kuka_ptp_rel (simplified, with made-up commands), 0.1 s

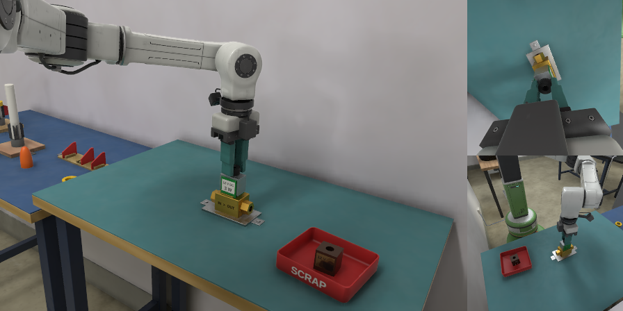R joints -49 79 95 80 -80 -83 69, 859 55 111, 0 0 -100, -98 18 0, 26. Torso joints 514. Camera 183 -419 460, 76 54 -36, 59 -81 5

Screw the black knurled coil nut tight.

PTP_REL {A1 0.01, A2 0.03, A3 0.06, A4 -0.02, A5 -0.07, A6 0.06, A7 11.21}
GRIP(17.8)
